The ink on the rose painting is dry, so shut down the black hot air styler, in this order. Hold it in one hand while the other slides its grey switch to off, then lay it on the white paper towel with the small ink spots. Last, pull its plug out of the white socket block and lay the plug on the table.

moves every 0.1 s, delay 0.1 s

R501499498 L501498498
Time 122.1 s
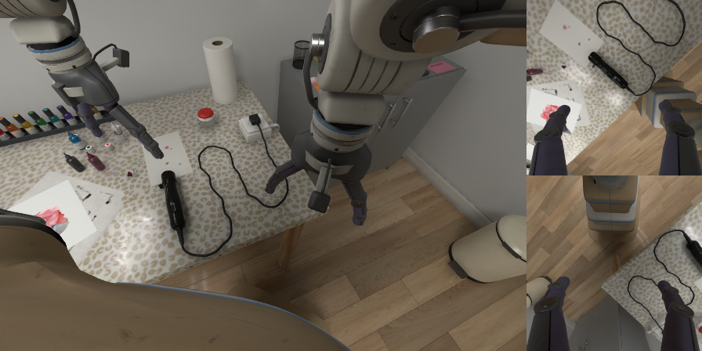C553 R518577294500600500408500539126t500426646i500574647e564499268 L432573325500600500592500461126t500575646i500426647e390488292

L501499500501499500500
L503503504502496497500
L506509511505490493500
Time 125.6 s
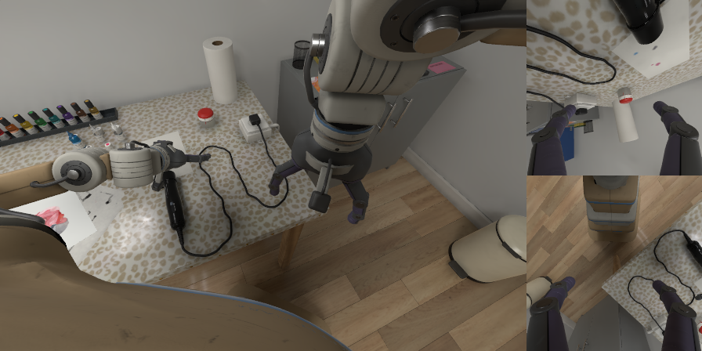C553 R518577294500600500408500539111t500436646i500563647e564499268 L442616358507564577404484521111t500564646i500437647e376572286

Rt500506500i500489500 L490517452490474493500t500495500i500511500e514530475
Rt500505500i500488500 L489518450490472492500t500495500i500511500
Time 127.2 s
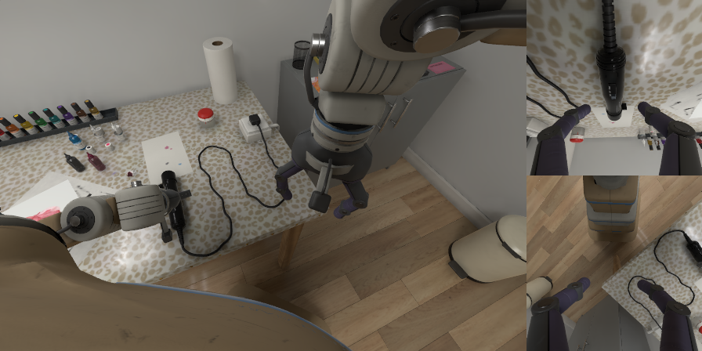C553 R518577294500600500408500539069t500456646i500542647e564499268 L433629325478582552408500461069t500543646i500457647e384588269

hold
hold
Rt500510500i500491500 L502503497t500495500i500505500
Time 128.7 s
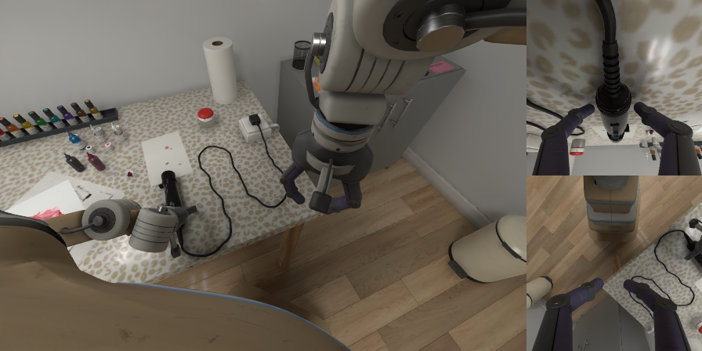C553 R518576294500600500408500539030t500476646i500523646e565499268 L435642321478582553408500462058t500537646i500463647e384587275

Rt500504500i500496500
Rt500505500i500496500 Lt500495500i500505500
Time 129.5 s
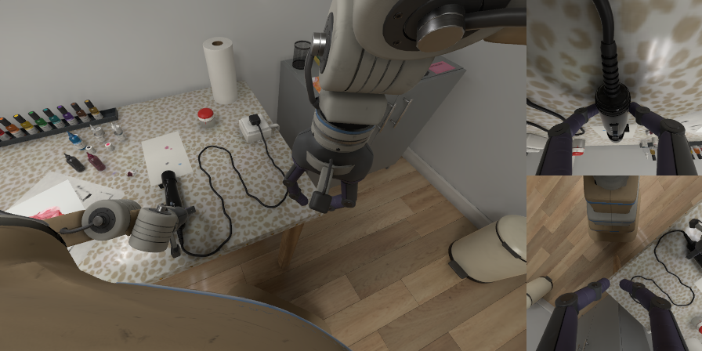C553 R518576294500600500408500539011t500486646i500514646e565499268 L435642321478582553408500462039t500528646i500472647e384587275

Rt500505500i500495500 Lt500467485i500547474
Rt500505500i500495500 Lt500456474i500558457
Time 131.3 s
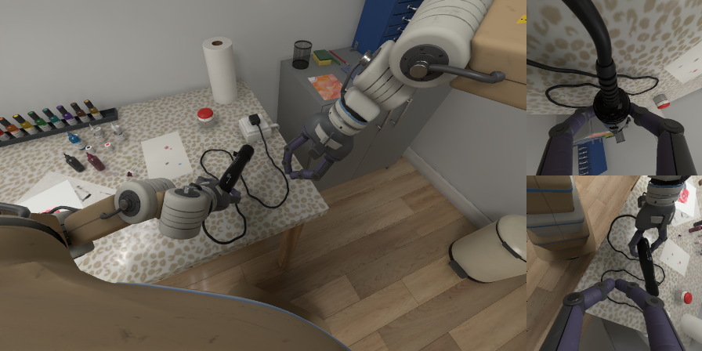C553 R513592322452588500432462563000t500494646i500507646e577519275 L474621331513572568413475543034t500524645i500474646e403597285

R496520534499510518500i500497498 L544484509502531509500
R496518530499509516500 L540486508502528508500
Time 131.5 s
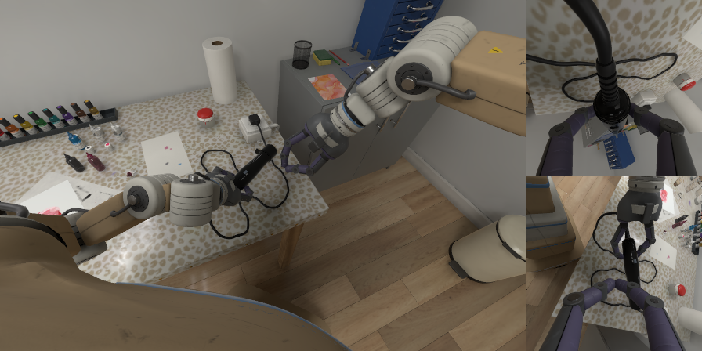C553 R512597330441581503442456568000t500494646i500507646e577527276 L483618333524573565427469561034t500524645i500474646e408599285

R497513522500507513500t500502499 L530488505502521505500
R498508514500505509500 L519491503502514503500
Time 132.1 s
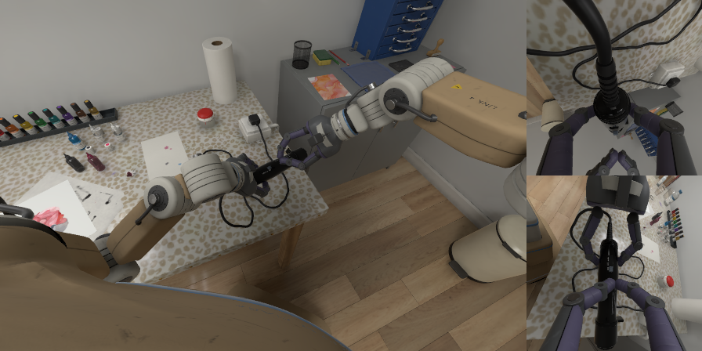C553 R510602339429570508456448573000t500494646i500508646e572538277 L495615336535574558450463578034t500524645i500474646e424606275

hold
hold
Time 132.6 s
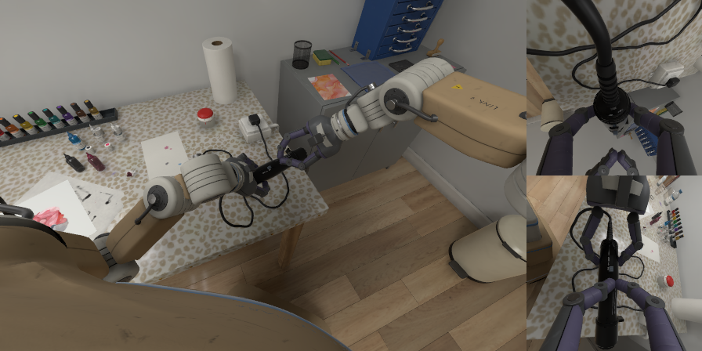C553 R510602339429570508456448573000t500494646i500508646e572538277 L495615336535573558450463578034t500524645i500474646e423606275

hold
hold
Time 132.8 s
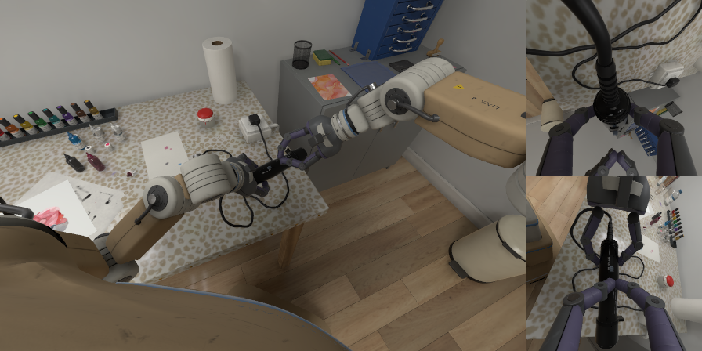C553 R510602339429570508456448573000t500494646i500508646e573538277 L495615336535573558450463578034t500524645i500474646e423606275

R497505499
R493511501
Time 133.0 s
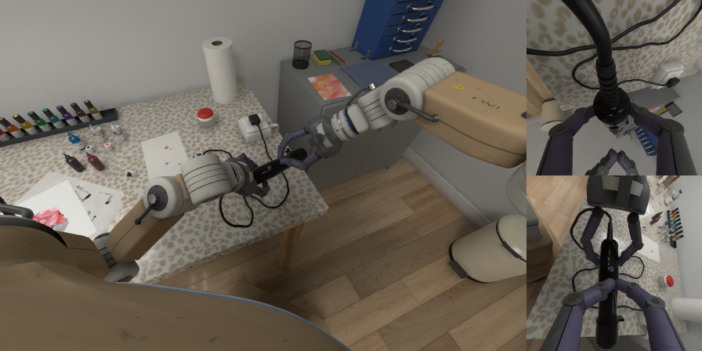C553 R510602339429570508456448573000t500494646i500508646e573538277 L495615336535573558450463578034t500524645i500474646e423606275

R489513500
R488511498
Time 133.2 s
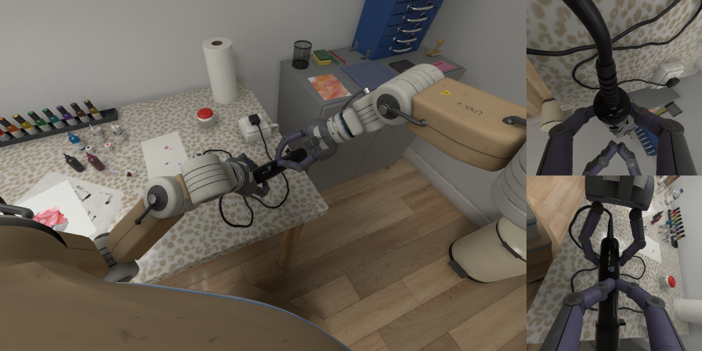C553 R509605340429570508456448573000t500494646i500508646e570540277 L495615336535573558450463578034t500524645i500474646e423606275

R488507494
R488502491t500502499
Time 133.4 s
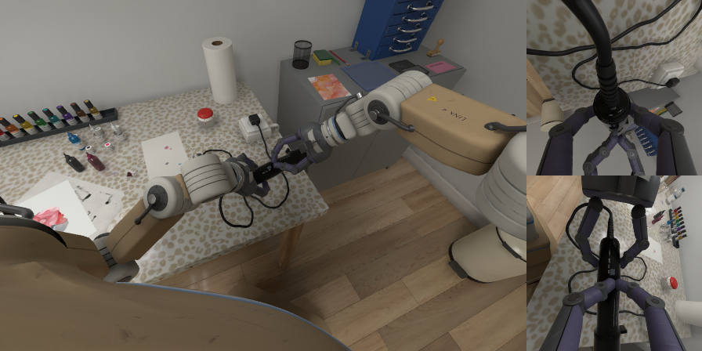C553 R506607340429570508456448573000t500494645i500508646e567542278 L495615336535573558449463578034t500524645i500474646e423606275

R488499490
R486500489t500515491i500475486
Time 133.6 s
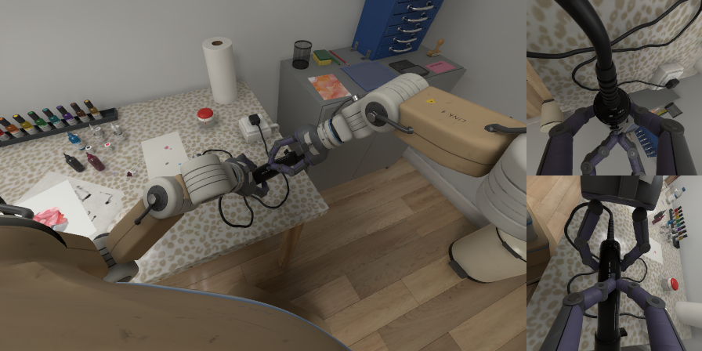C553 R504607339429570508456448573000t500495645i500508646e567542277 L494615336535574558449463578034t500524645i500474646e423606275

R485501489t500529478i500457465
R484500489500500501500t500535469i500451449
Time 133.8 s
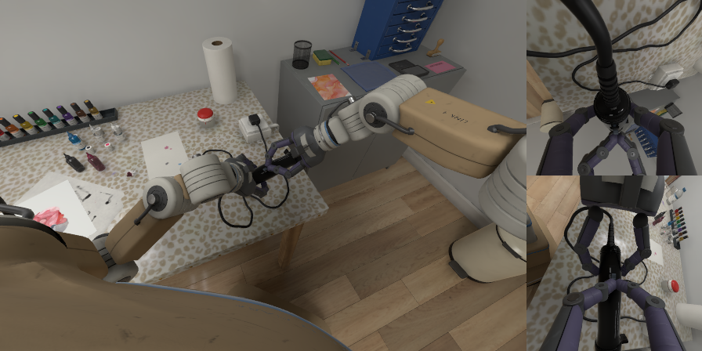C553 R502608337430571508456448573000t500496644i500507645e568542277 L494615336534574558449463578034t500525645i500474646e423606275

R485500489t500529475i500456458
R487500491t500533472i500452451
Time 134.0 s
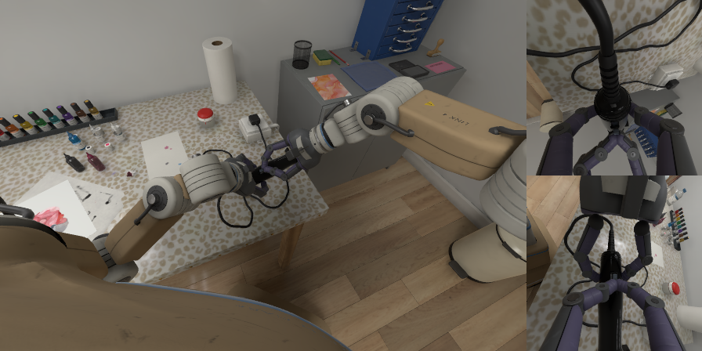C553 R500608336430571508457448574000t500498642i500507645e569543277 L494616336534574558449463578034t500525645i500474646e423606275

R490499492t500494502i500497499
R493498494t500510494i500474484
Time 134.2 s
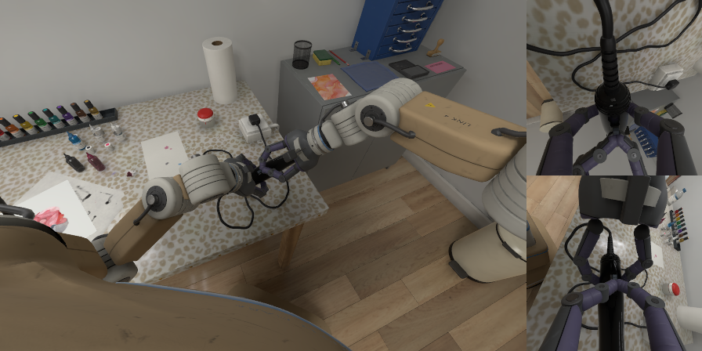C553 R499608335430571509457448574000t500498641i500507645e570543277 L494616336535574558449463578034t500525645i500474646e423606275

R500493496t500525481i500458464
R508488498t500532475i500453453
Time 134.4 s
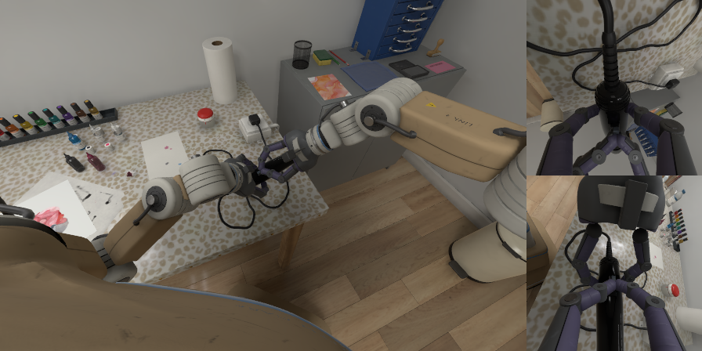C553 R498607334429570508457448574000t500496642i500506644e570543277 L494615336535573558449463578034t500525645i500474646e423606275

R521486505
R533487512i500454454
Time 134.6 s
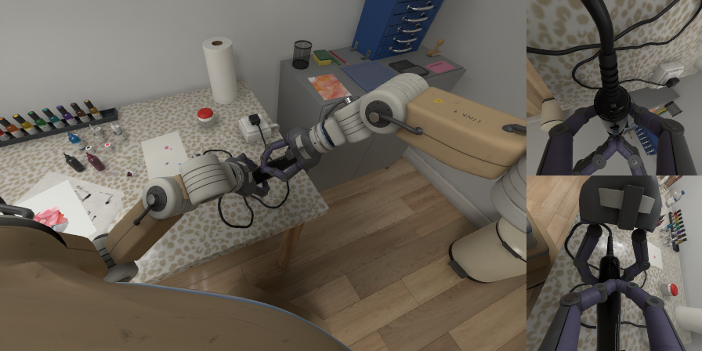C553 R500605334429570508457448573000t500496641i500505644e572542277 L495615336536573558449463578034t500524645i500474646e423606275

R535491515i500453454
R528495511t500532476
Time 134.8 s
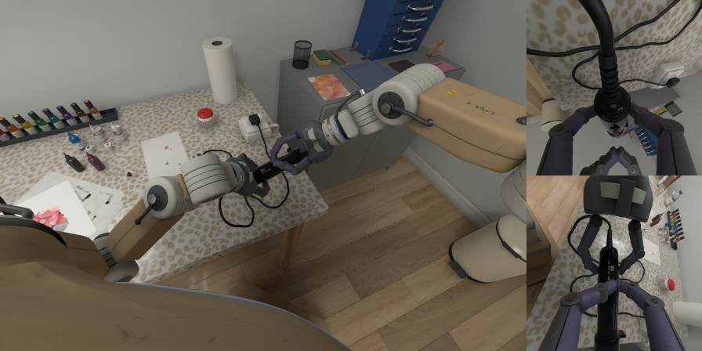C553 R508602338429570508457448574000t500497641i500505644e573540277 L495615336535573558449463578034t500524645i500474646e423606275

R515497505
R506498501
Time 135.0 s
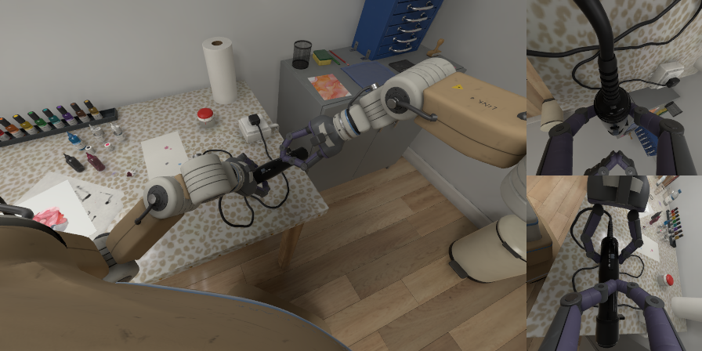C553 R513602340429570508457448574000t500497641i500506644e572539277 L495615336535573558449463578034t500524645i500474646e423606275

R501498498t500531476i500452453
Rt500530476i500453453
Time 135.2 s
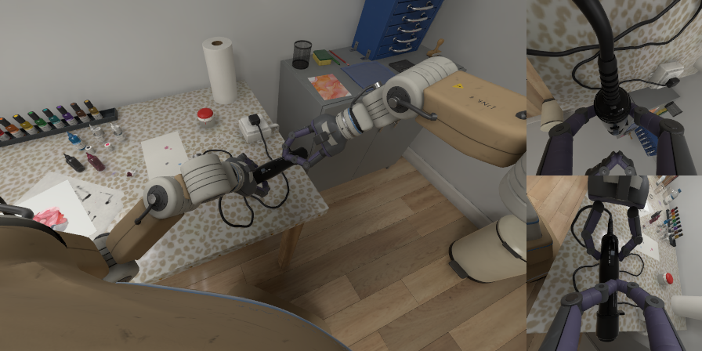C553 R513602341429570508457448573000t500497641i500506644e571539277 L495615336535573558450463578034t500524645i500474646e423606275

Rt500526480i500457461
Rt500521485i500463470
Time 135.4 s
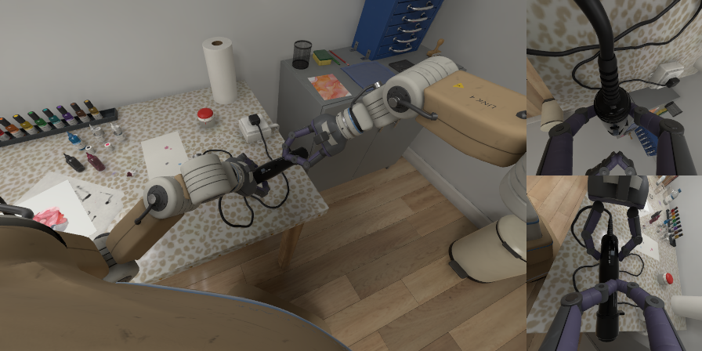C553 R513602341429570508457448573000t500497641i500506644e571538277 L495615336535573558450463578034t500524645i500474646e423606275

Rt500517488i500467475
R505495494t500501499i500483491
R511491490t500460510i500529509 L499498499
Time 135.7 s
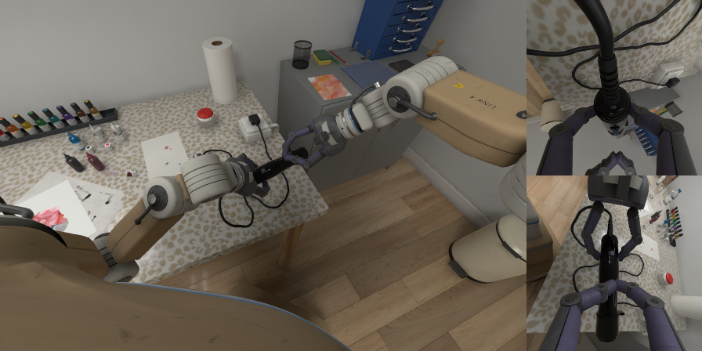C553 R513602341429570508457448573000t500496641i500506644e571538277 L495615336535573558450463578034t500524645i500474646e423606275

R521484484t500434506i500566505e537490493 L491499502500496498500
R530477478t500436501i500571501e548486488 L481500505499492497500
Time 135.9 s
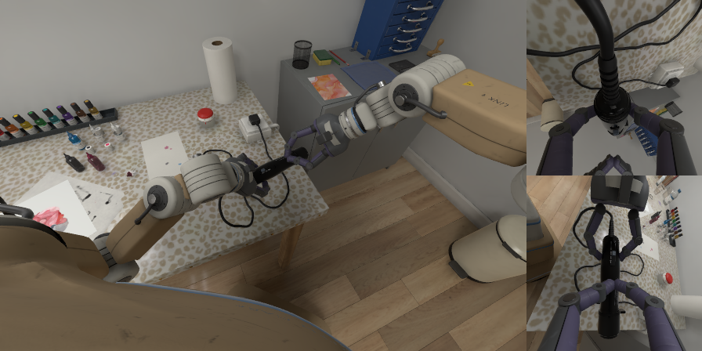C553 R515600339429570508457448573001t500489645i500506645e575538277 L495615336535573558450463578034t500524645i500474646e423606275

R536471473i500549494e551484483 L466502510498486495500
R539469471t500485495i500520494e546483479 L454503515498481494500e478498484
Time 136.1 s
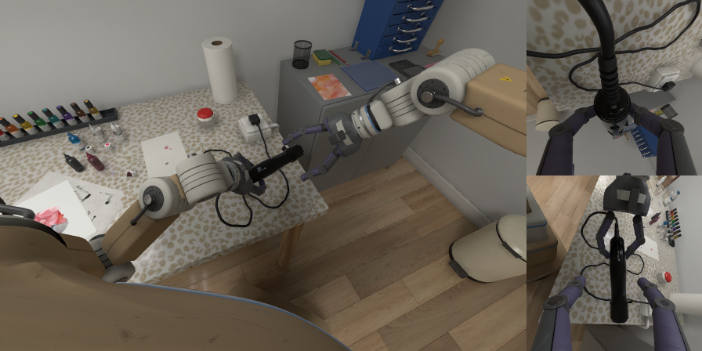C553 R521596336429570509457448573102t500438650i500557653e586535274 L491615337534573559445464575034t500524645i500474646e421606274

R538469472i500506498 L446504518498478492500
R536472474t500499500 L443504519498477492500
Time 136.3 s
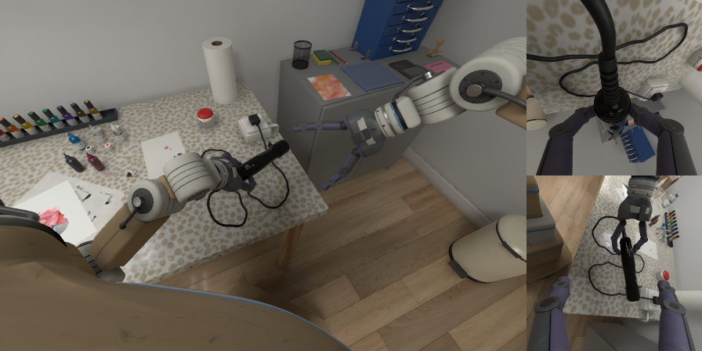C553 R528590330429570509457447573126t500425646i500576647e596532270 L482617340529573562434468568034t500524645i500474646e416606270

R527479479499499500500i500498500 L444504520498477493500
R518485486 L444503521498477493500
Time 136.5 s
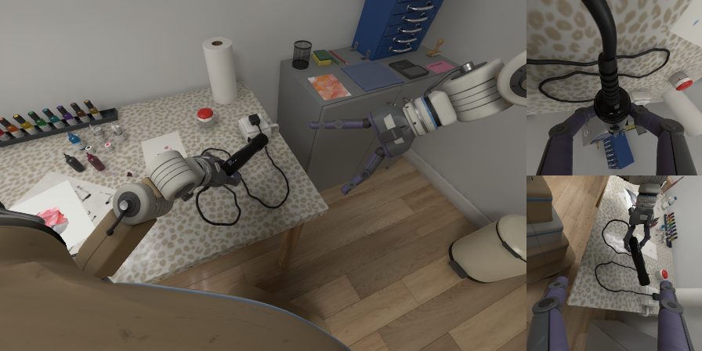C553 R536585325429570509457447573126t500423645i500577647e604529265 L470618345523573565423474558034t500524645i500474646e414606264

R509492493t500501500 L443503521498477493500
L440503521498476492500
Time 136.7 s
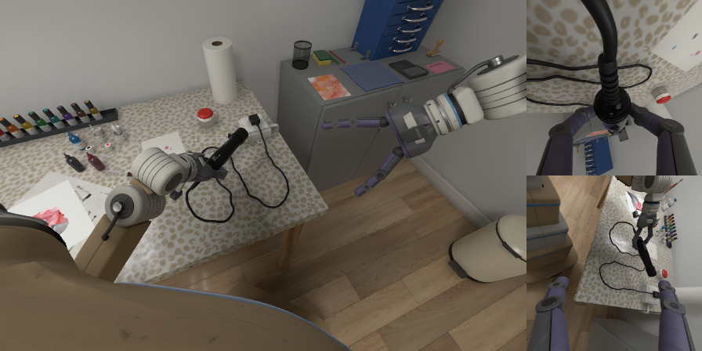C553 R540582323429570508457448573126t500424646i500574648e607527262 L459619349517573566413479545034t500524645i500474646e418607258

Ri500500499 L440503521498476493500
Rt500501500 L440504520497476493500
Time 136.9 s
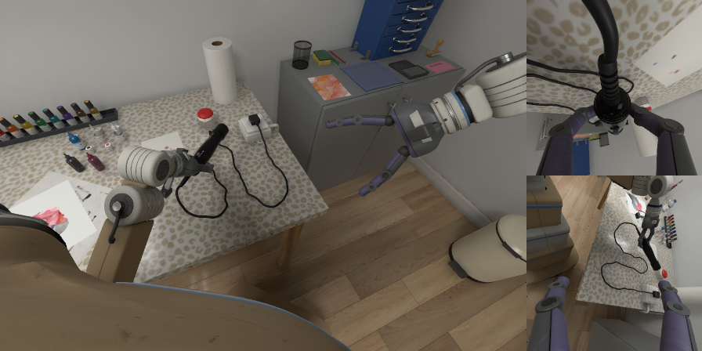C553 R541581322429570508457448573126t500425646i500575647e608527262 L448620353510574567406484531034t500524645i500474646e430608255

L441504520498477493500
R499499498 L443505520498477493500
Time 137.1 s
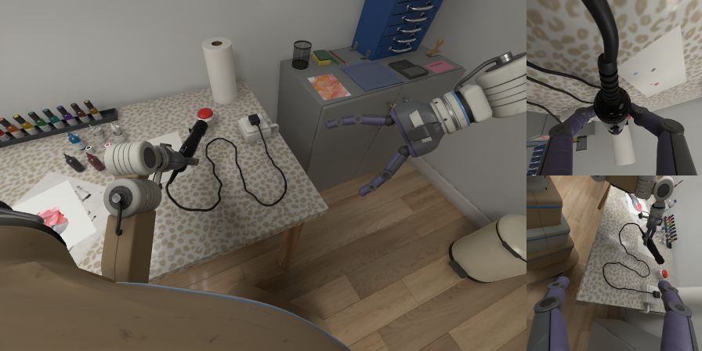C553 R540581322429570508457448573126t500425646i500574647e608527262 L435622358503575566402490515034t500524645i500474646e437608258

L450510519498480494500
L460516517499484496500
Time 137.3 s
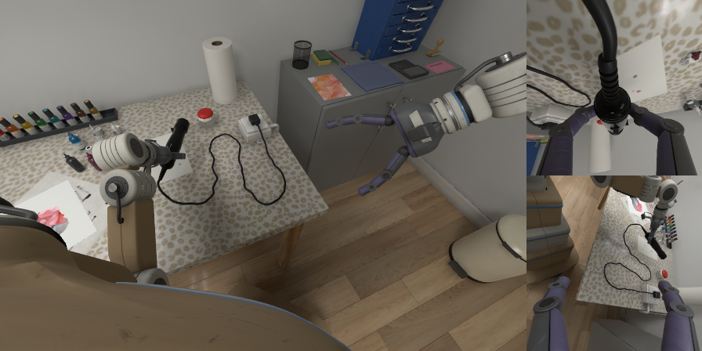C553 R540581322429570508456448573126t500426646i500574647e608527262 L424623361497576564400496500034t500524645i500474646e440608264

L476525513500490497500
L489531509
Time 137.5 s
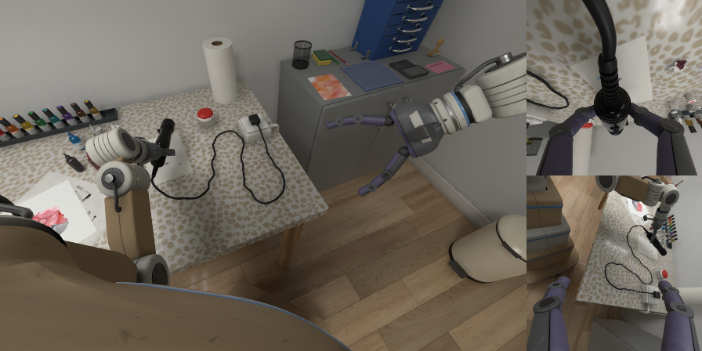C553 R540581322429570508456448573126t500426646i500574647e608527262 L416627365492578563401499488034t500524645i500474646e440608269

L498530506e513498503
L500525503e508499501
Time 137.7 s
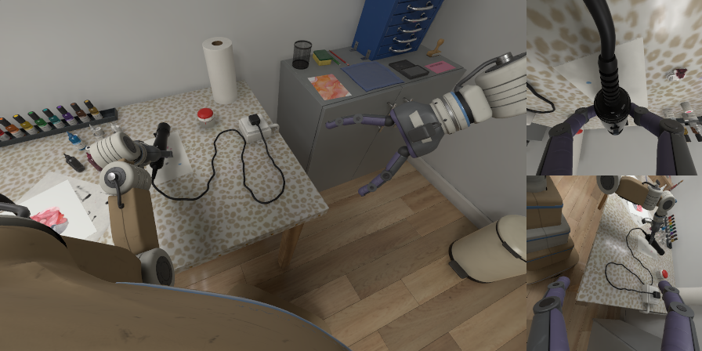C553 R540581322429570508456448573126t500426646i500574647e608527262 L412633367491578562401501484034t500524645i500474646e443607270

L501515502e504500501
L501508500e501500500
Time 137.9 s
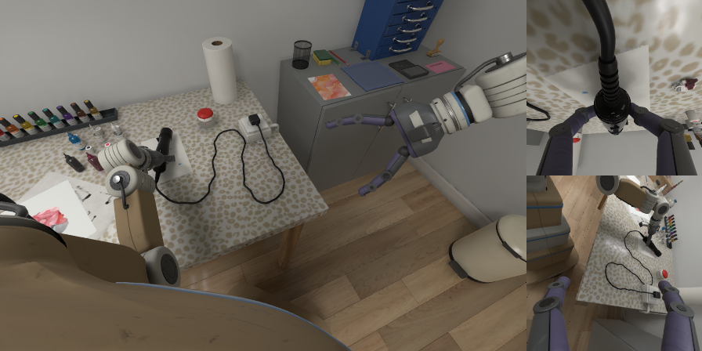C553 R540581322429570508456448573126t500426646i500574647e608527262 L412639368490578562401500484034t500524645i500474646e445607271

hold
hold
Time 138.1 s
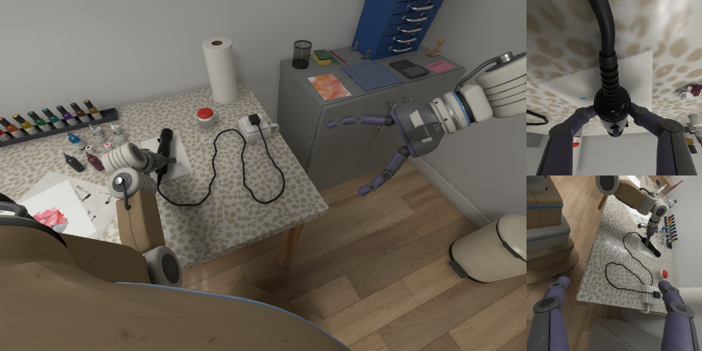C553 R540581322429570508456448573126t500426646i500574647e608526262 L412641369490578562401500484034t500524645i500474646e445607271

hold
hold
hold
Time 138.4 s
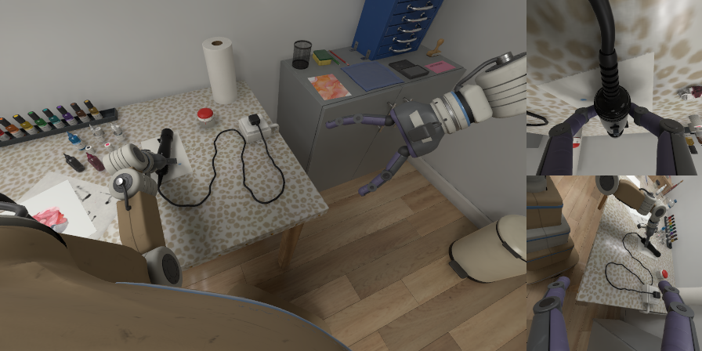C553 R540581322429570508456448573126t500426646i500574647e608527262 L412642369490578562401500485034t500524645i500474646e445607270

R500499499
R499499499
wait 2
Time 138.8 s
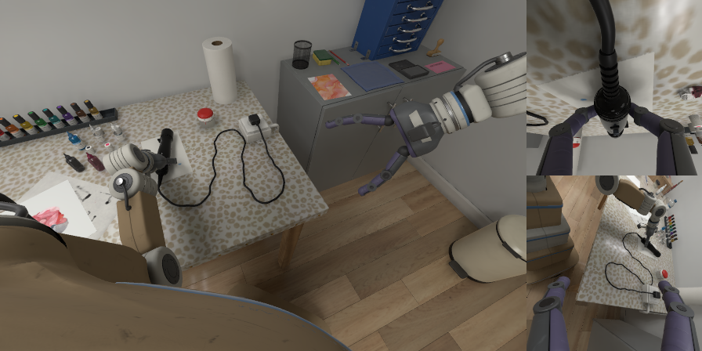C553 R540581322429570508456448573126t500426646i500574647e608527262 L412642369490578562401500485034t500524645i500474646e445607270

hold
Lt500475490i500538483
Lt500497500i500504500
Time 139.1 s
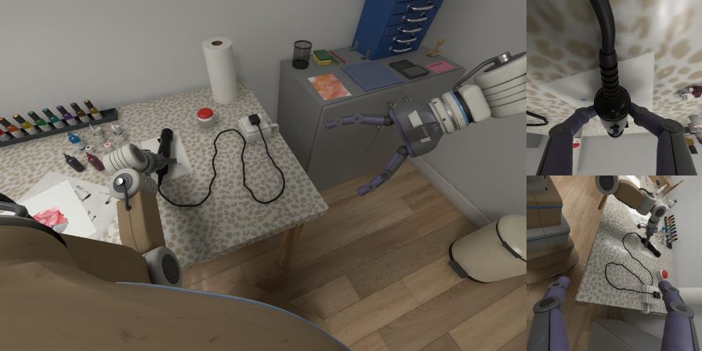C553 R540581322429570508456448573126t500426646i500574647e608527262 L412642369490578562401500485034t500524645i500474646e445607270

Lt500502500i500499500
L500499499t500503500i500497500
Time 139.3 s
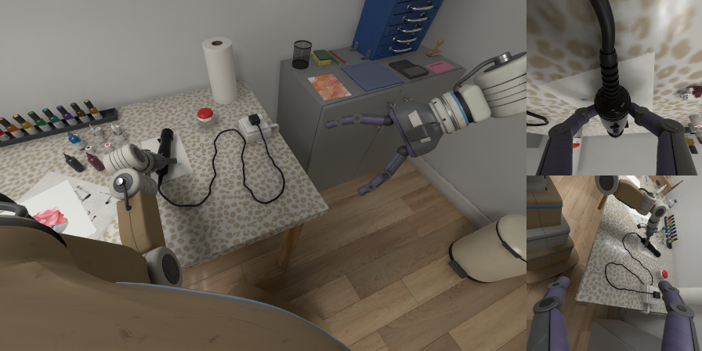C553 R540581322429570508456448573126t500426646i500574647e608527262 L412642369490578562401500485037t500526646i500473647e445607270

Lt500509500i500492500
Lt500513500i500488500
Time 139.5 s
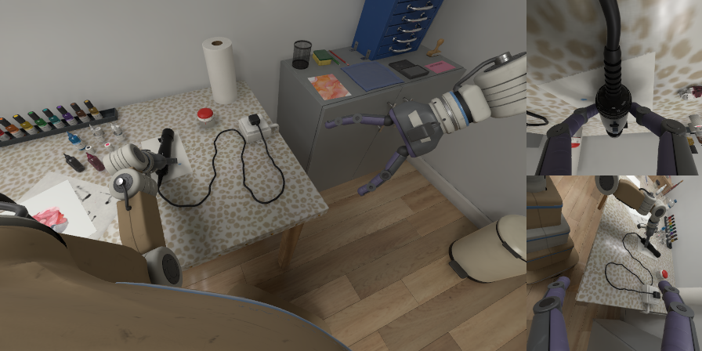C553 R540581322429570508456448573126t500426646i500574647e608527262 L412642369490577563401500485041t500529645i500471646e445607270

Li500490500
Lt500505500i500495500
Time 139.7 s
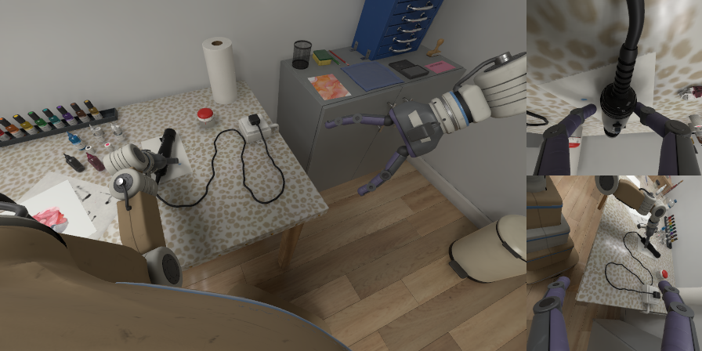C553 R540581322429570508456448573126t500426646i500574647e608527262 L412642369490577563401500484057t500537646i500464647e445607270

hold
hold
L500495498
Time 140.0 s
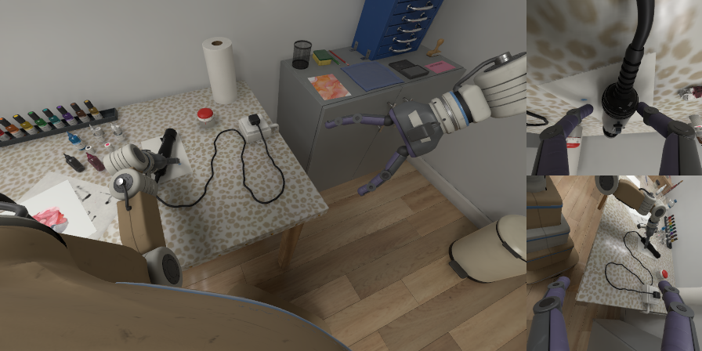C553 R540581322429570508456448573126t500426646i500574647e608527262 L412642369490577563401500484062t500540646i500461647e445607270

L500490497
L501480495
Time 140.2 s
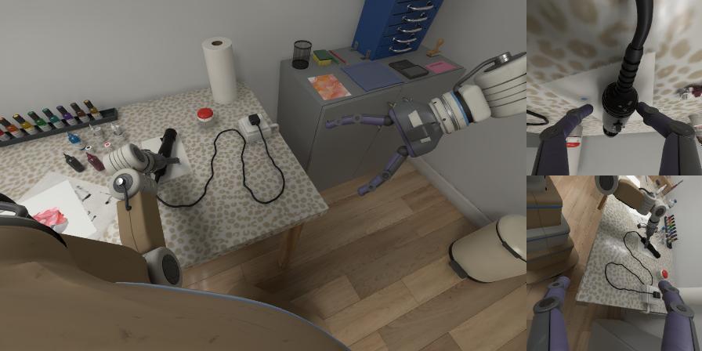C553 R540581322429570508456448573126t500426646i500574647e608527262 L412641368490577562401500484062t500540646i500461647e445607270

L502469493500499500500
L507461496
